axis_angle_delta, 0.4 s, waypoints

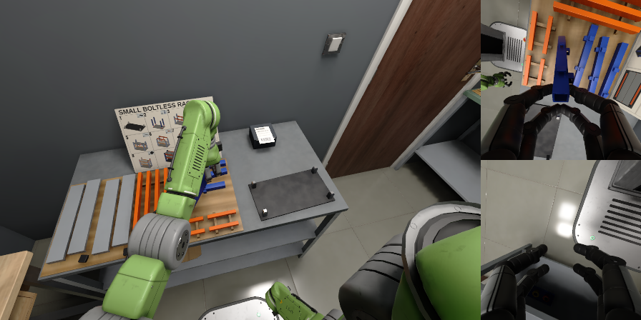R 158 -221 516, -1 -21 -98, -31 93 -19, 40, tips 18 -28 147, 18 28 147, -18 28 147, -18 -28 147. L 547 -12 1034, 0 2 -100, 98 22 0, 15, tips 18 15 145, 18 -16 145, -18 -5 146, -18 5 146. Base. Head -13 51. Camera 107 -18 1629, 62 -14 -77, -23 -97 0

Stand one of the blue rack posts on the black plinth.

right position: 0.0 0.0 0.0; gripper: 4.0; thumb: 0.0 0.0 0.1; index: 0.0 0.0 0.0; middle: 0.0 0.0 0.0; ring: 0.0 0.0 0.0
left position: -0.6 1.6 6.4; rotation: 0.34 0.23 -0.91 2.1; gripper: 0.1; thumb: 0.0 -2.1 -1.1; index: 0.0 3.1 -1.7; middle: 0.0 3.5 -2.4; ring: 0.0 -3.5 -2.4
base: 0.0 0.0 0.0
